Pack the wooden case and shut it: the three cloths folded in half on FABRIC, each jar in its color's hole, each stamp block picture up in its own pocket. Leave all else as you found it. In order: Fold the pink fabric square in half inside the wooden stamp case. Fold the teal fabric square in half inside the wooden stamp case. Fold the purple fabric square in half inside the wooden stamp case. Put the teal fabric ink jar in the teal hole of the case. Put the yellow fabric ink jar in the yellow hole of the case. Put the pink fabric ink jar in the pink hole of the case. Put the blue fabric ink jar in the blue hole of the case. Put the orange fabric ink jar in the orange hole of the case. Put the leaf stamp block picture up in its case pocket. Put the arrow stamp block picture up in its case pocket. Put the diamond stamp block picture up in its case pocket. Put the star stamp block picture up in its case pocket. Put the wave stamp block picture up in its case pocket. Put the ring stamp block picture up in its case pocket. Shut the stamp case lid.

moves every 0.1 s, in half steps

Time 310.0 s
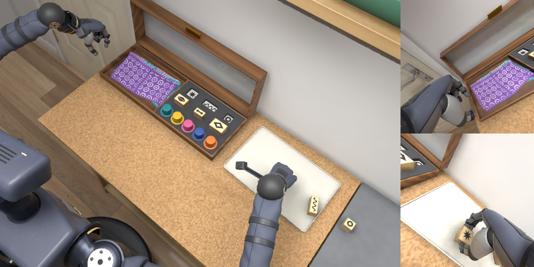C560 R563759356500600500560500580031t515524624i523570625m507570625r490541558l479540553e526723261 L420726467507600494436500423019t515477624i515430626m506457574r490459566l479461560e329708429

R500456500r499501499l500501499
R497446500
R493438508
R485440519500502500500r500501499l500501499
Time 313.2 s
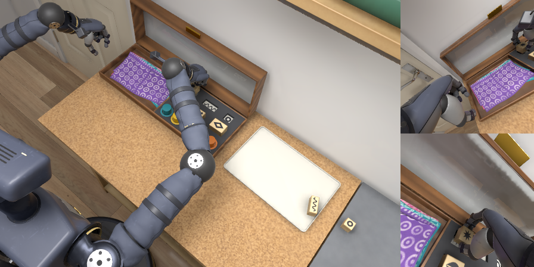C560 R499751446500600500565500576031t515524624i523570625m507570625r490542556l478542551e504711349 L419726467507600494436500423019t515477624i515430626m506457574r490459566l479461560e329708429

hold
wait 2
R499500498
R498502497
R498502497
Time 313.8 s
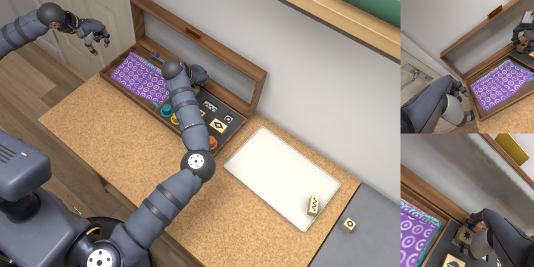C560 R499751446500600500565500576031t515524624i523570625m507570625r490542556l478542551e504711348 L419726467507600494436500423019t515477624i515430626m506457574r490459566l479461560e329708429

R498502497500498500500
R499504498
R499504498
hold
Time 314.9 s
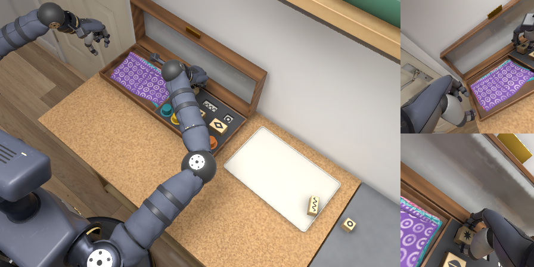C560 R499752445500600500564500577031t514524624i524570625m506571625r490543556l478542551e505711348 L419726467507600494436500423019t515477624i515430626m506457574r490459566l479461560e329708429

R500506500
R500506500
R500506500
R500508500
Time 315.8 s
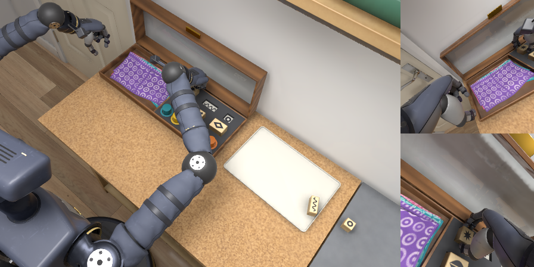C560 R499755445500600500564500577031t514524624i524570625m506571625r490543556l478542551e505713348 L419726467507600494436500423019t515477624i515430626m506457574r490459566l479461560e329708429

R500500500
hold
hold
Rt501508498i500496499m500496499
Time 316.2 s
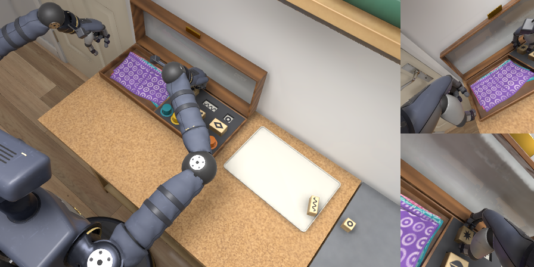C560 R499755445500600500564500577031t515524624i524570625m506571625r490543556l478542551e505713348 L419726467507600494436500423019t515477624i515430626m506457574r490459566l479461560e329708429

Rt499500500i500499500m500499500
Rt500499500i500501500m500502500
Rt500498500i500503500m500503500
Rt500497500i500504500m500504500
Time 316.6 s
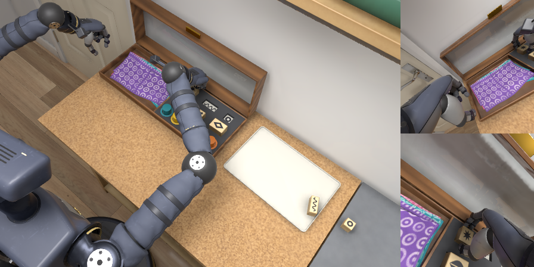C560 R499755445500600500564500577036t514522624i524572625m506573625r490543556l478542551e505713348 L419726467507600494436500423019t515477624i515430626m506457574r490459566l479461560e329708429

Rt500495500i500505500m500504500r500499502l500499501
Ri500503500r500500504l501498505
Rt501497500r500499505l500499504
Ri499501500r500497505l501498504
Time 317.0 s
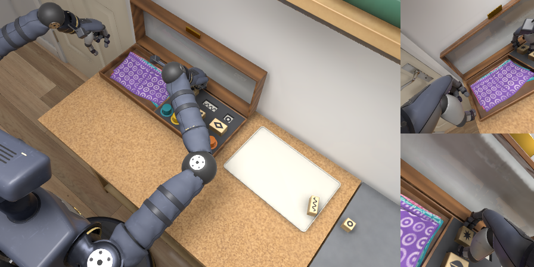C560 R499755445500600500564500577044t515517624i524576625m506576625r490542560l478540555e505713348 L419726467507600494436500423019t515477624i515430626m506457574r490459566l479461560e329708429

Rr500497504l500499504
Rr500498503l501499504
Rr500500502
Rr500500502
hold
Rl500500501
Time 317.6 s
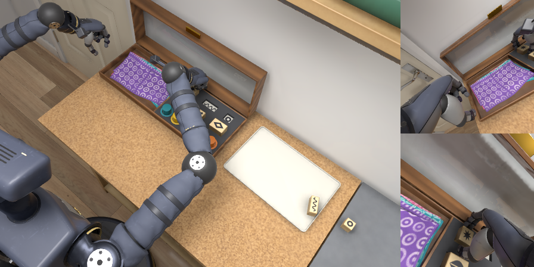C560 R499755445500600500564500577044t515517624i523577625m506576625r490540565l479539559e505713348 L419726467507600494436500423019t515477624i515430626m506457574r490459566l479461560e329708429

R500494500t500502500m500499500
R500484500t500507499i500497500m500497499r500501500l500501499
R499468498t500502500i500500501m500499500r500501501l500501500
R500454497499500498500t500507499i500497500m500496499r500501499l500500499
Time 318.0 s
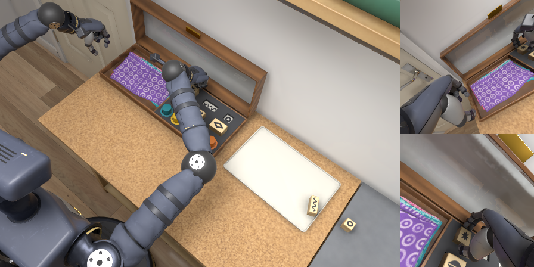C560 R499751445500600500564500577038t515521624i523575625m506574625r490540565l479539559e505711348 L419726467507600494436500423019t515477624i515430626m506457574r490459566l479461560e329708429

R509452483499504498500t500498501m500499501r500500501l500500501
R525460461500510500500t500505500i500497500m500498500r500500499l501500500
R543474437500516500500t500497501i500499500m500501501r500500501l500500501
R552486423500518500500
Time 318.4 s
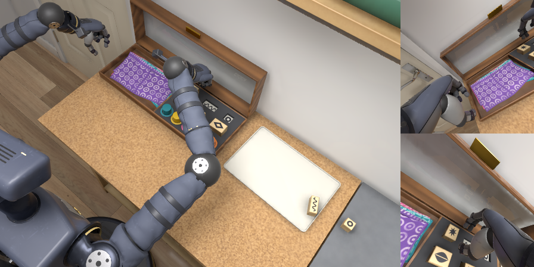C560 R504743438501600500569499572035t515523624i523573625m506573625r490541565l479539559e509706342 L419726467507600494436500423019t515477624i515430626m506457574r490459566l479461560e329708429

R555494418498520501500i500501500
R556494415498520501500
R556494415498520501500
R556494415500520500500
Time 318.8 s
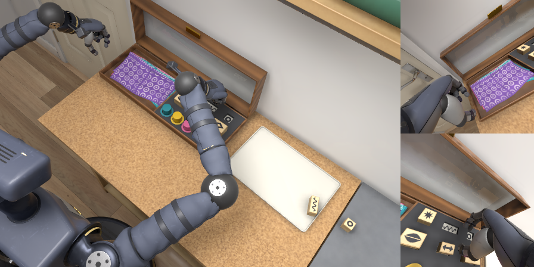C560 R516742420500600500579500561038t515520625i523574625m506574626r490541566l478539560e519706327 L419726467507600494436500423019t515477624i515430626m506457574r490459566l479461560e329708429

R557496416500520500500
R559498420498522501500
R562498420497522500500
R565498423497522500500e517496434
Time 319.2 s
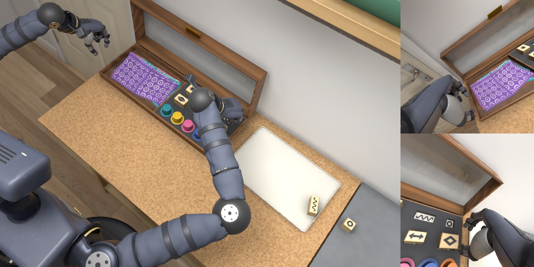C560 R528741403500600500588500548038t515520625i523574625m506574626r490541566l478539560e525706312 L419726467507600494436500423019t515477624i515430626m506457574r490459566l479461560e329708429

R566500425500524500500e516502438
R569502425500524500500e514508439
R571504428500524500500
R573502431500524500500
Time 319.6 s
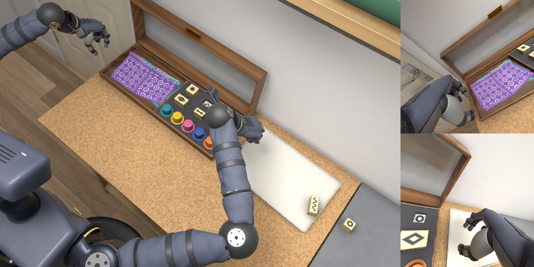C560 R543742387500600500595500532038t515520625i523574625m506574626r490541566l478539560e528708299 L419726467507600494436500423019t515477624i515430626m506457574r490459566l479461560e329708429

R573502431499526498500
R573504431497526500500
R573504431498526501500
R575504430500526500500
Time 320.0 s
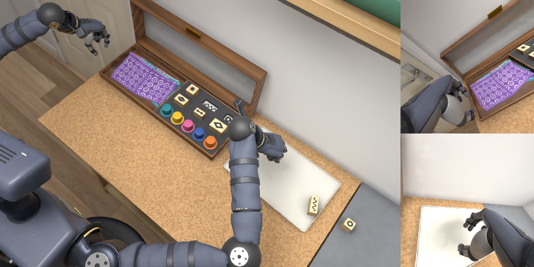C560 R557742374500600500599500516038t515520625i523574625m506574626r490541566l478539560e529710289 L419726467507600494436500423019t515477624i515430626m506457574r490459566l479461560e329708429

R575506430500526500500
R573506431499524498500
R573504431499524498500
R573504431500526500500
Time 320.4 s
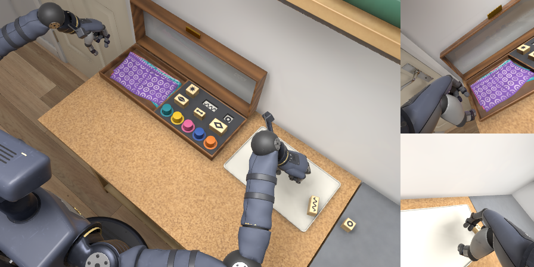C560 R575743357500600499600500495038t515520625i523574625m506574626r490541566l478539560e529713282 L419726467507600494436500423019t515477624i515430626m506457574r490459566l479461560e329708429

R573504431500526500500
R570504434499524498500
R562510440500522497500
R548524454502518499500e500502490
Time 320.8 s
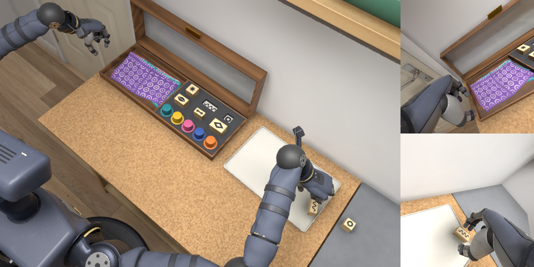C560 R590745344500600500597500477038t515520625i523574625m506574626r490541566l478539560e529714279 L419726467507600494436500423019t515477624i515430626m506457574r490459566l479461560e329708429

R533534470500512500500
R515536486
R505536496
R500536500
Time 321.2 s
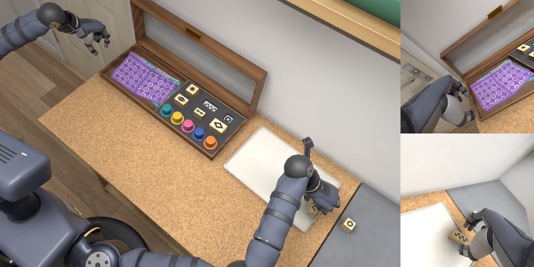C560 R594752339500600500596500472038t515520625i523574625m506574626r490541566l478539560e529716277 L419726467507600494436500423019t515477624i515430626m506457574r490459566l479461560e329708429

R500532500
R500526500
R500518500
hold
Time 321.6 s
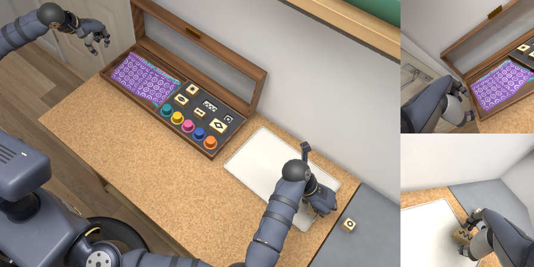C560 R594758340500600500596500472038t515520625i523574625m506574626r490541566l478539560e529718277 L420726467507600494436500423019t515477624i515430626m506457574r490459566l479461560e329708429

hold
hold
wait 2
R502502499500502500500t500503500i500499500m500499500
R502504499500504500500t500508499i500497500m500496499r500500499l501500499
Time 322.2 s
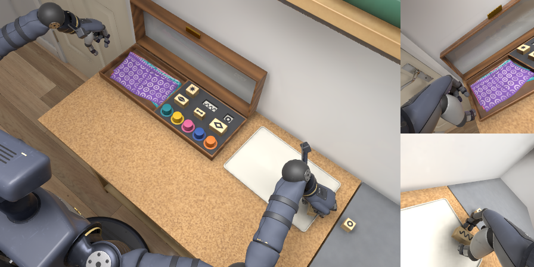C560 R595758339500600500596500471037t515522625i523574625m506573626r490541566l478539560e529718277 L419726467507600494436500423019t515477624i515430626m506457574r490459566l479461560e329708429

Rt500503500i500499500m500498500r500499500l501500500
Rt500508498i500496499m500496499r500500499l500500499
Rt500498500i500498500m500499500r500500501l500500501
Rt500504499i500497500m500498499r500500499l500500499
Rt500500501i500498501m500497501r500500501l500500501
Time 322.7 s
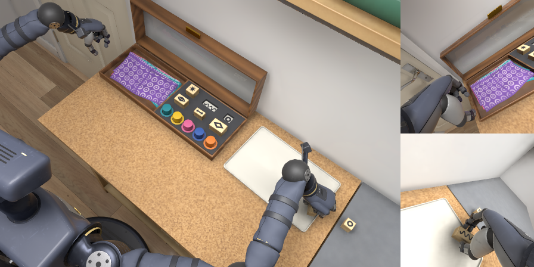C560 R595759339500600500596500471027t515527624i523569625m506569625r490540566l479539559e529718277 L419726467507600494436500423019t515477624i515430626m506457574r490459566l479461560e329708429

Rt500502500i500496500m500496500
Rt500502501i500495500m500496501
Rt500503500i500494500m500495500
Rt500503500i500495500m500495500l500500499
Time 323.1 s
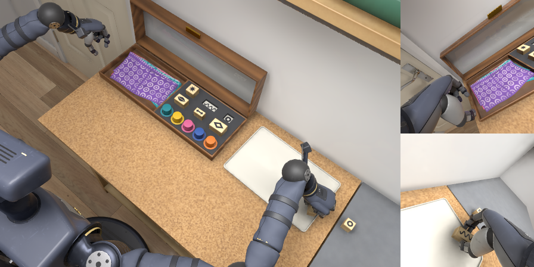C560 R595759339500600500596500471021t515528625i524565626m506565626r490540567l479539560e529718277 L419726467507600494436500423019t515477624i515430626m506457574r490459566l479461560e329708429

Ri500499499m500498499
R500500500t501509497i500497498m500497498r500500498l500500498
Rt501516495i499494498m500494497r500500497l501500497
Rt501517495i499492498m500493497
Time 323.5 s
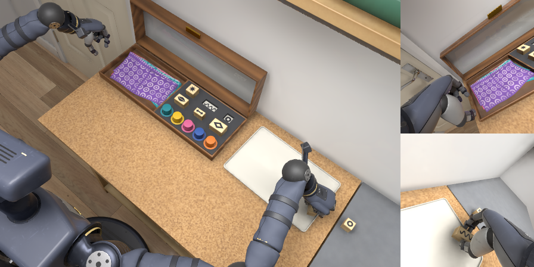C560 R595759339500600500596500471019t515530624i524565625m507565625r490540564l479539558e529718277 L419726467507600494436500423019t515477624i515430626m506457574r490459566l479461560e329708429

Rm499492497r500500497l501501497
Ri499491498r500500497
Rl500500498
Rm500492497r500500497l500500498
hold
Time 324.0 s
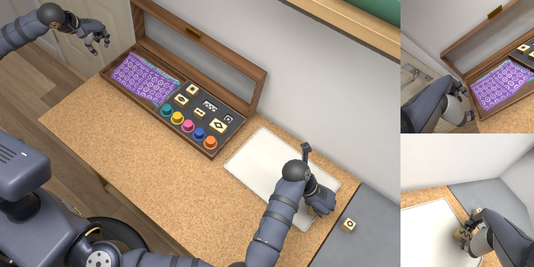C560 R595759339500600500596500471019t515530624i524564625m506564625r491540561l479540555e529718277 L419726467507600494436500423019t515477624i515430626m506457574r490459566l479461560e329708429

Rr500500497l500501498
R500498500
R500488500
R500476500t502516495r499501498l500501498
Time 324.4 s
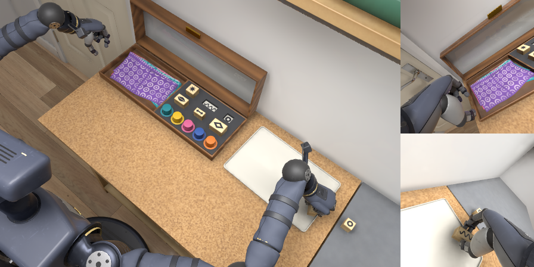C560 R595758339500600500596500471019t515530624i524564625m506564625r491540558l479541553e529718277 L420726467507600494436500423019t515477624i515430626m506457574r490459566l479461560e329708429

R500458500
R498444501
R490438507500496500500r500502499
R479440516500492500500
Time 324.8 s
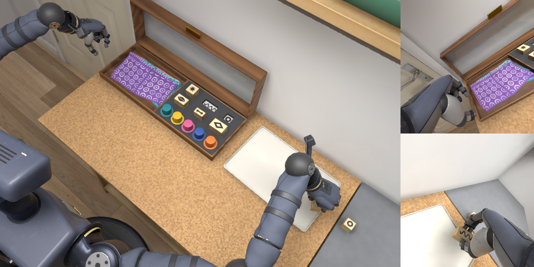C560 R594747340500600500596500472019t515530624i524564626m506564625r490541556l478542551e529715278 L419726467507600494436500423019t515477624i515430626m506457574r490459566l479461560e329708429

R458458537500486500500
R436478559500478500500
R427494569500472500500
R425498570500472500500
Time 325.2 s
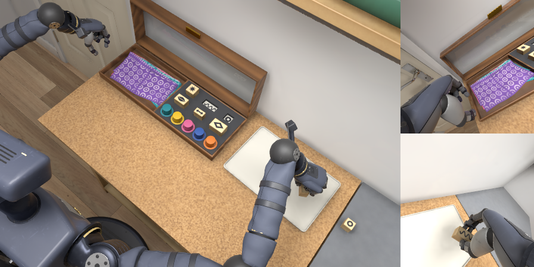C560 R582741351500600500599500486019t515530624i524564626m506564625r490543556l478542551e529713280 L419726467507600494436500423019t515477624i515430626m506457574r490459566l479461560e329708429

R424498568500472500500
R422498569500470500500e500488523
R423500571500470500500e499486526
R423500571501472502500
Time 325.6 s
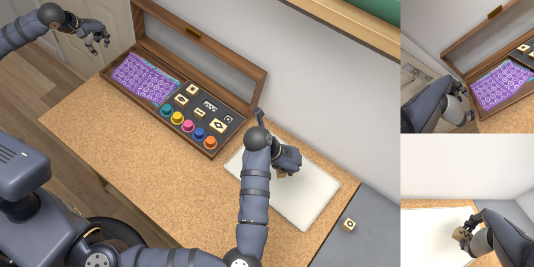C560 R568741364501600500600499505019t515530624i524564626m506564625r490543556l478542551e529711285 L419726467507600494436500423019t515477624i515430626m506457574r490459566l479461560e329708429

R424498568500472503500
R424498568498472501500
R425500570500472500500
R427500573501472502500
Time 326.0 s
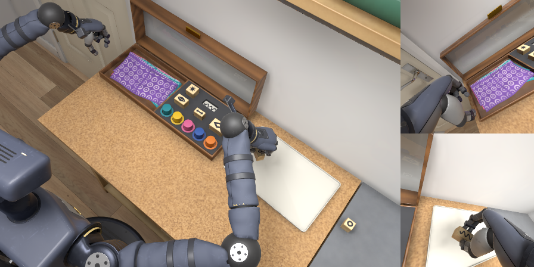C560 R550741380501600499596499528019t515530624i524564625m506564625r490543556l478542551e529709294 L419726467507600494436500423019t515477624i515430626m506457574r490459566l479461560e329708429

R430498573501472502500
R436500574500472500500
R440500576500474500500
R444500578501474502500e485490559
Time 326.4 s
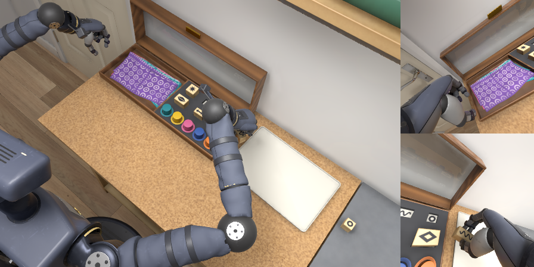C560 R536741396500600499588500547019t515530624i524564626m506564625r490543556l478542551e527707306 L419726467507600494436500423019t515477624i515430626m506457574r490459566l479461560e329708429

R449500579501474502500e482490559
R452500579502476499500e479492561
R455500580502476499500
R456502581500476500500
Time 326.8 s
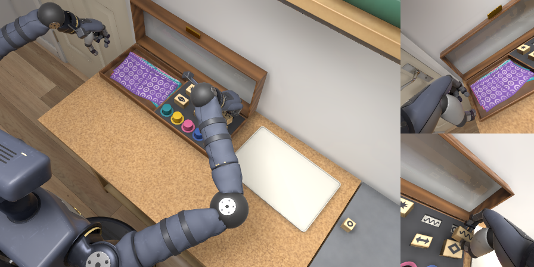C560 R525741413501600499578500562019t515530624i524564626m506564625r490543556l478542551e522706319 L419726467507600494436500423019t515477624i515430626m506457574r490459566l479461560e329708429

R458502580501476502500
R459504574503478500500
R468512560502482499500
R477524543502486499500
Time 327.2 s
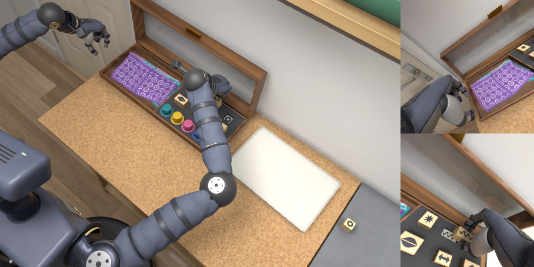C560 R516743429500600499567500574019t515530624i524564626m506564625r490543556l478542551e516707332 L419726467507600494436500423019t515477624i515430626m506457574r490459566l479461560e329708429

R490530523
R496530508
R500526500500500500500
R499522498
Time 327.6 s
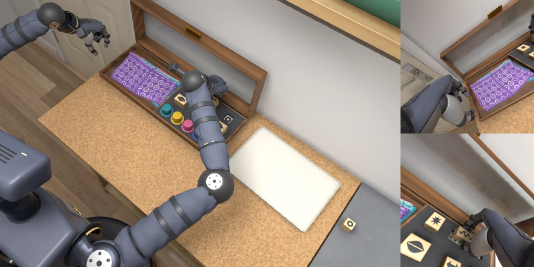C560 R515749432500600500565500576019t515530624i524564626m506564625r490543556l478542551e516710334 L420726467507600494436500423019t515477624i515430626m506457574r490459566l479461560e329708429

R499512498
hold
R502500499
hold
R500500500
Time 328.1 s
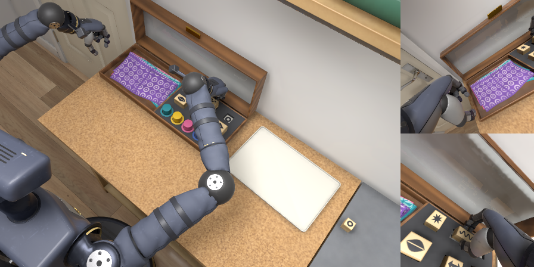C560 R515751432500600500565500576019t515530624i524564626m506564625r490543556l478542551e516711334 L419726467507600494436500423019t515477624i515430626m506457574r490459566l479461560e329708429

hold
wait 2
R500500500501498502500
hold
hold
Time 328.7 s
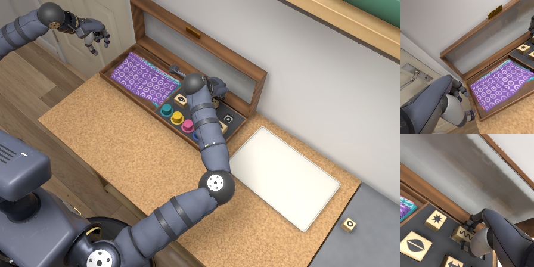C560 R515751432500600500564500577019t515530624i524564626m506564625r490543556l478542551e516711334 L419726467507600494436500423019t515477624i515430626m506457574r490459566l479461560e329708429

R500500500
R500500500501498502500
R500502500
R500502500
R500502500
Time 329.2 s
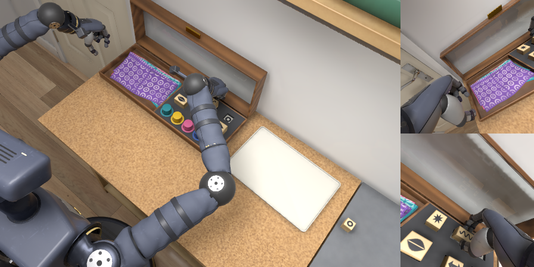C560 R515751432499600501563500577019t515530624i524564626m506564625r490543556l478542551e517711333 L419726467507600494436500423019t515477624i515430626m506457574r490459566l479461560e329708429

R500502500t503516496i498491497
R500502500
hold
hold
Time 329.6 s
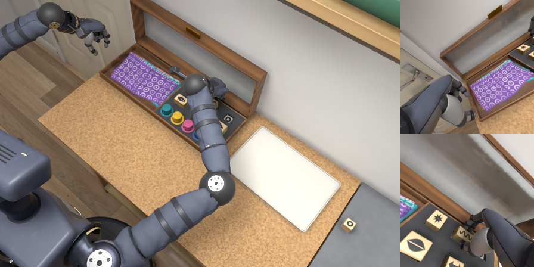C560 R515752432499600501564500577019t516530624i523564625m506564625r490543556l478542551e517711333 L419726467507600494436500423019t515477624i515430626m506457574r490459566l479461560e329708429

hold
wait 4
R500500500t501516495m500494498
hold
hold
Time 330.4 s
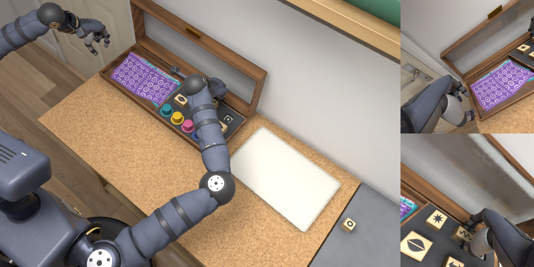C560 R515752432499600501564500577019t516530624i523564625m506564625r490543556l478542551e517711333 L419726467507600494436500423019t515477624i515430626m506457574r490459566l479461560e329708429

R500500500500498500500
hold
R500498500500498500500
hold
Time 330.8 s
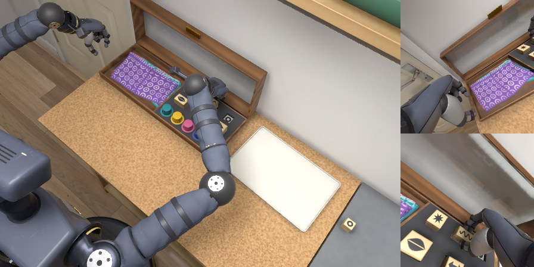C560 R515752432499600501563500578019t516530624i523564625m507564625r490543556l478542551e517712333 L419726467507600494436500423019t515477624i515430626m506457574r490459566l479461560e329708429

R500500500500498500500
hold
R500500497500498500500
hold
R500498500500498500500
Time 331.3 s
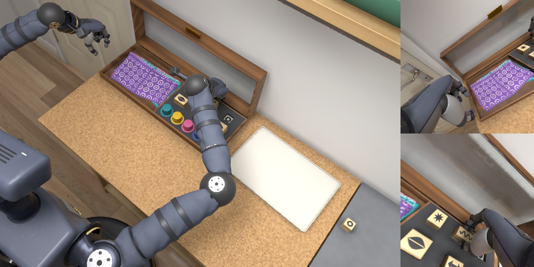C560 R515752432499600501561500579019t516530624i523564625m507564625r490543556l478542551e517712333 L419726467507600494436500423019t515477624i515430626m506457574r490459566l479461560e329708429

hold
R500500500500498500500
hold
R500500500500498500500
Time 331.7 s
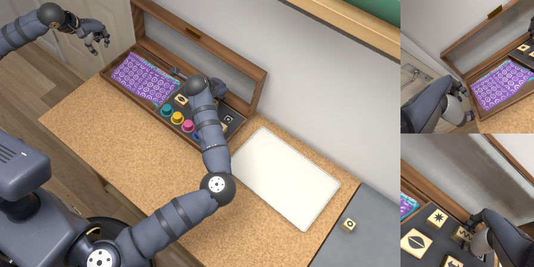C560 R515752432499600500560500580019t516530624i523564625m507564625r490543556l478542551e517712333 L419726467507600494436500423019t515477624i515430626m506457574r490459566l479461560e329708429

hold
R500500500500498500500
hold
R499500498503498500500t500516495
hold
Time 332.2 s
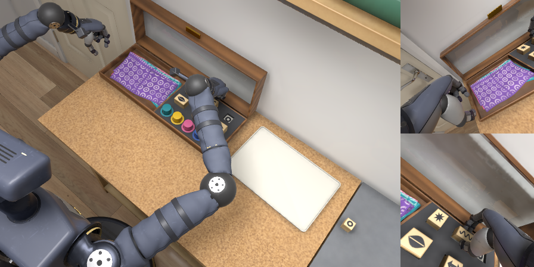C560 R515752432499600501559500581019t516530624i523564625m507564625r490543556l478542551e517712332 L419726467507600494436500423019t515477624i515430626m506457574r490459566l479461560e329708429

hold
R500500500
hold
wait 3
R500500500499502498500
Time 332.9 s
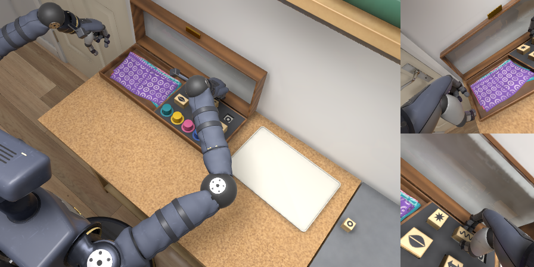C560 R515752432499600502559499581019t515530624i523564625m507564625r490543556l478542551e517712332 L419726467507600494436500423019t515477624i515430626m506457574r490459566l479461560e329708429

R499500498499506498500
R499498498500506500500
R500500500500504500500
R500504500500502500500
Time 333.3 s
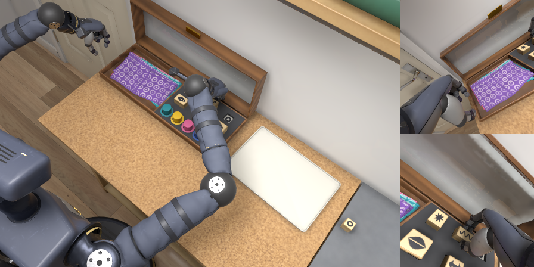C560 R515752432499600501562499579019t515530624i523564625m507564625r490543556l478542551e517712333 L419726467507600494436500423019t515477624i515430626m506457574r490459566l479461560e329708429

R500506500
R502506499
R502506499
R500508500
